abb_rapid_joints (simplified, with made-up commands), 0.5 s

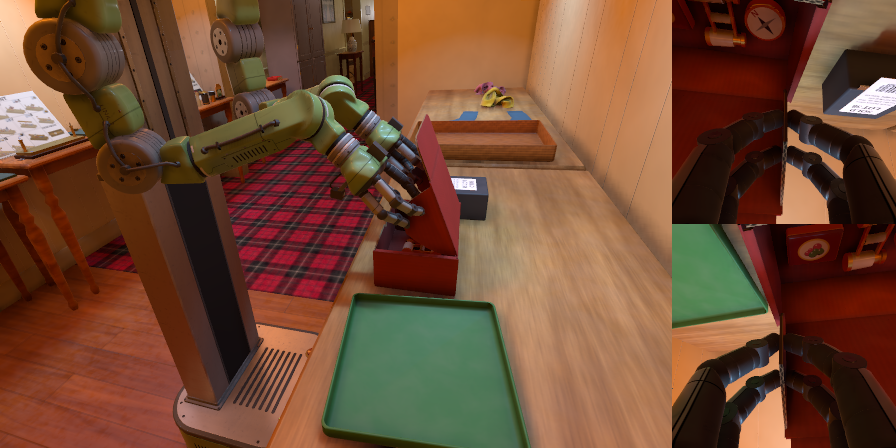R joints -25 -27 25 106 135 74 104, 502 -103 163, 74 -6 -67, 10 99 3, 0, tips 19 -8 147, 18 6 147, -18 7 146, -18 -8 146. L joints -25 -25 22 108 136 74 104, 502 101 162, 74 5 -67, -10 99 -4, 0, tips 18 7 146, 18 -7 146, -18 -7 146, -18 7 146. Torso joints 801. Base. Camera 570 -697 466, -30 83 -47, 95 30 -8
T_ROB_R: MoveAbsJ [-24.7,-27.1,25.3,106.4,135.4,73.6,103.9], v10, fine, tool0;
T_ROB_R: g_MoveTo 0.0;
T_ROB_R: Set_thumb [18.7,-8.0,147.0];
T_ROB_R: Set_index [18.4,5.6,146.8];
T_ROB_R: Set_middle [-18.4,6.6,146.2];
T_ROB_R: Set_ring [-18.4,-7.7,146.2];
T_ROB_L: MoveAbsJ [-24.9,-25.4,22.2,108.1,135.8,73.5,103.9], v10, fine, tool0;
T_ROB_L: g_MoveTo 0.0;
T_ROB_L: Set_thumb [18.4,7.5,146.0];
T_ROB_L: Set_index [18.4,-6.6,145.8];
T_ROB_L: Set_middle [-18.4,-7.3,146.0];
T_ROB_L: Set_ring [-18.4,7.1,145.8];
Set_torso [801.5];
Set_base [0.0,0.0,0.0];

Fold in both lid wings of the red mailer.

T_ROB_R: MoveAbsJ [-29.8,-29.3,10.3,104.8,114.5,42.1,143.9], v150, fine, tool0;
T_ROB_R: g_MoveTo 0.6;
T_ROB_R: Set_thumb [18.8,2.7,142.3];
T_ROB_R: Set_index [18.4,-7.4,140.8];
T_ROB_R: Set_middle [-18.4,-6.4,140.1];
T_ROB_R: Set_ring [-18.4,4.1,140.8];
T_ROB_L: MoveAbsJ [-30.6,-28.0,8.2,106.1,114.1,43.0,144.0], v150, fine, tool0;
T_ROB_L: Set_thumb [18.4,-1.6,141.9];
T_ROB_L: Set_index [18.4,3.7,140.9];
T_ROB_L: Set_middle [-18.4,4.7,140.2];
T_ROB_L: Set_ring [-18.4,-3.6,140.6];
Set_base [0.1,-0.2,0.0];
